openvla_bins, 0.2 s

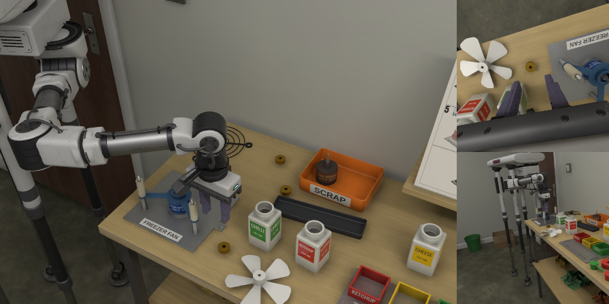R -27 133 1189, 4 76 65, -82 -35 46, 41. Base. Camera 998, -5 -76 -64

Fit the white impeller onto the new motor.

153 153 116 127 131 131 95 128 128 128
